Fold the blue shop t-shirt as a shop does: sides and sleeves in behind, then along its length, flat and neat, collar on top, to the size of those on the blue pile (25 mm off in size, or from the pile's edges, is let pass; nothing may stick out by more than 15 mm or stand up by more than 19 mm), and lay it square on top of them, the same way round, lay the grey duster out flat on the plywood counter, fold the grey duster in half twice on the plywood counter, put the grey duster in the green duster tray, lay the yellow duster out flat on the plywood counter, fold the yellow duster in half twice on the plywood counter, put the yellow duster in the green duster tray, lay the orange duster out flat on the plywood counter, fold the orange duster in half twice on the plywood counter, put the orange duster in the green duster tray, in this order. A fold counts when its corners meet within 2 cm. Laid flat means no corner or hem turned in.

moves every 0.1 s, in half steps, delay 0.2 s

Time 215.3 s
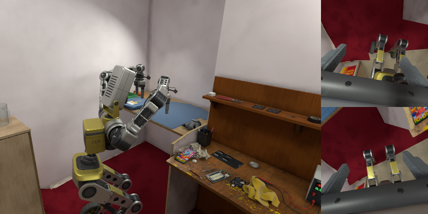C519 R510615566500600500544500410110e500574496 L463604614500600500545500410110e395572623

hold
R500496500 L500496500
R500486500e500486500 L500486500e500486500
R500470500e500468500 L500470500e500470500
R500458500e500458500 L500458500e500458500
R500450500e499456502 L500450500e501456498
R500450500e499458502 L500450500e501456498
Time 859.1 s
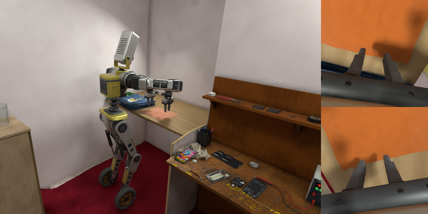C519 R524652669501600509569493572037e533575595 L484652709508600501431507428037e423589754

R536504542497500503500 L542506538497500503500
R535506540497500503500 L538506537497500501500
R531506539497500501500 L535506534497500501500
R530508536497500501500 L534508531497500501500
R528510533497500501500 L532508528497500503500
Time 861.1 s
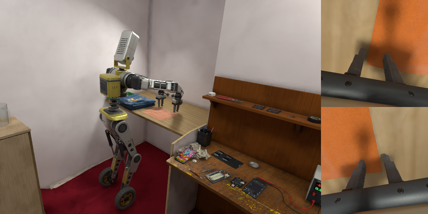C519 R547663695494600501569503572037e529585629 L509663732501600494431496428037e437593743

R500518500 L500516500
R499514502 L500512500
R500510500 L500510500
R500506500
hold
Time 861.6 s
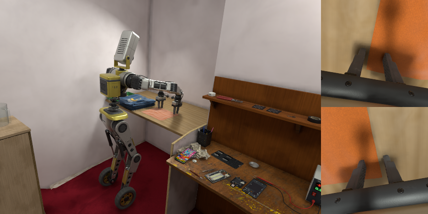C519 R547668695494600501569503572037e528587631 L508667732502600494430497428037e438595741

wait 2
R500504500499500502495 L501506498499500502495
R499504497 L499506497
R496504494500500500494 L496506494498500499494
R494504494 L494506494498500499500
R494504494500500500494 L492506493499500502494
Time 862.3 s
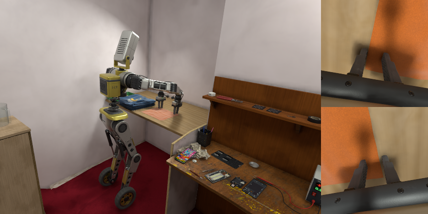C519 R547668695494600501570503572032e528588631 L509667732501600495430497428032e438595741

R494504494 L494506494
R496506494500500500493 L494506494500500500493
R496506492 L494506494
R496506492499500502496 L494506494498500499496
R494506492 L494506494
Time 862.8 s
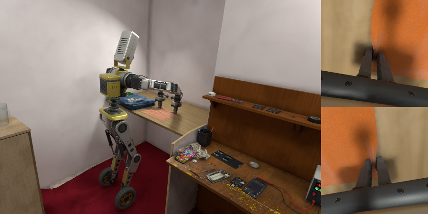C519 R545668694494600502569503572012e528587629 L507667730501600494430497428012e437596742

R494506494 L493506495
L495506496
hold
hold
R501506498498500499495 L498506499499500502495
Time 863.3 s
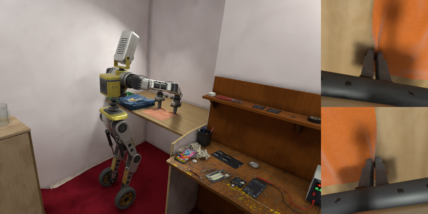C519 R544668693494600502569503572006e529587627 L506667729502600494430497428006e436596743

hold
R501506498
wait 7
R499498497503500499500 L497498497503500499500
R499490496 L497490497
R498480495503500497500 L497482497503500497500
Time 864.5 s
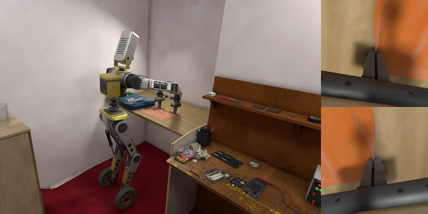C519 R544668693494600501569503572002e529587628 L506667729502600494430497428002e436596743

R495476496504500495500 L495476496504498495500
R493474491506500496500 L492474493506500496500
R488474487506500496500 L489472488506500496500
R484472484506500496500e510472465 L484472484506500496500
R480472480506500496500 L480472480506500494500e483476519
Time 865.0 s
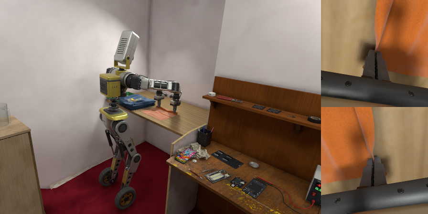C519 R543663691497600505569498572002e531583622 L505662728505600498431502428002e433593746

R477472475506500494500 L475474476506500494500e481478519
R473474469506500494500 L473474469506500494500
R469476468506500494500 L470476466506500494500
R466480465506500494500 L466480465506500494500
R463484461506500494500 L463484461506500494500
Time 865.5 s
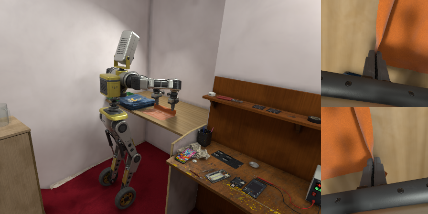C519 R537655685503599511569490572002e534577611 L499655722511599504431510428002e429588751

R462488459506500494500 L461488461506500494500
R460494458506500494500 L461494461506500494500
R460498458506500494500 L462498459506500494500
R463504459506500494500e496496463 L462504459508500494500
R465508462506500494500 L465508462508500494500
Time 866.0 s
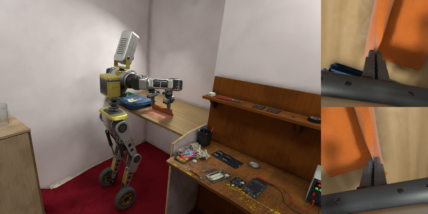C519 R526651675509598517568481571002e534574598 L489651711517598510432519429002e425587753

R467512467506500494500 L468512465506500494500
R471518468506500494500 L471516468506500494500e508508494
R476520472506500496500 L473520474506500496500
R478522477506500496500 L478522477506500496500
R483522483506500494500 L483524483506500496500
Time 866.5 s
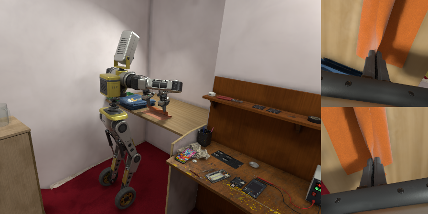C519 R517653665516596523567472569002e532576589 L479653702523596516434528431002e426589752

R486524486506500494500 L488524487506500494500
R491524488504500495500 L491522490
R494522492504500495500 L494522494504502495500
R497520497504500495500 L495520496506502496500
R498516499503500497500 L497516497
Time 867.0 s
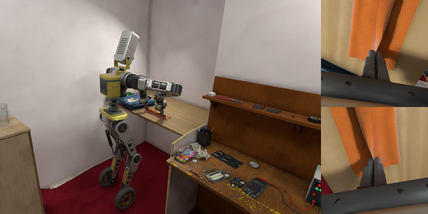C519 R513660660520594528565466567002e532580585 L474659697527594521435534432002e428594749

R498510499503500499500 L501510498503500499500
hold
hold
hold
R499500497499500502510 L497500497498500499510
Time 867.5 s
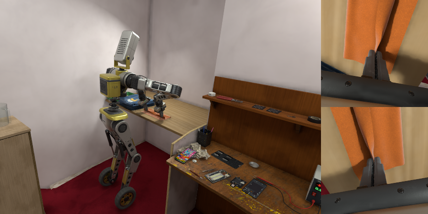C519 R512663660522593531565462566002e531583585 L474663697530593523435537434002e429596748

R496500494497500501522 L494500494497500501522
R493500491497500501500 L492500493
R491500490497500501512 L492500493499500502512
R491500490497500501500 L491500490497500503500
R491500490497500503500 L491500490
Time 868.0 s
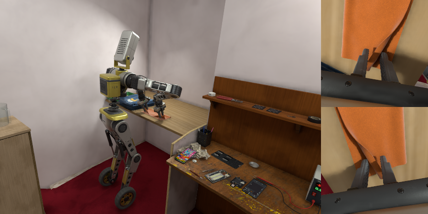C519 R511663658521593529565464567036e531583585 L473663695529593522435536433036e429597748

R491500490 L491500490497498503500
R489500488497500503500 L489500488496500505500
R488500487496500505500 L488498487496500505500
R488498487496500505500 L488496487497500503500
R488496487494500504500 L488496485495500502500
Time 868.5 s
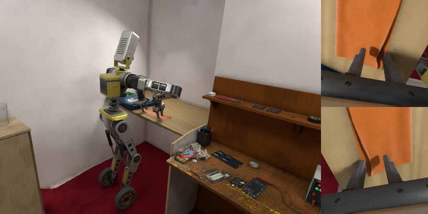C519 R508663655519595527566468568036e531583583 L470663692526595519434532432036e429598748

R488496487494500504500 L488498485494500504500
R492498493 L491500490
R497500497 L497500497
hold
hold
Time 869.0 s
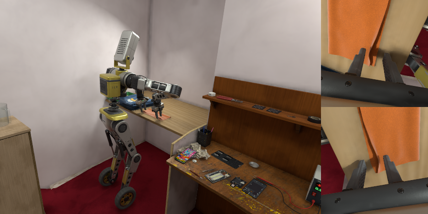C519 R505662653516596523567472569036e531582582 L467662689523596516433527431036e429599747

R501484503499506504500 L499484502497500501500
R502468505497512508500 L501468504497500503500
R504464508497514508500e502478507 L501460509496500505500
R503468510497514508500e504478506 L502462511496500505500
R503474510497516508500e503484510 L502462513496500505500e493468514
R502480511497516508500 L502462518494500504500
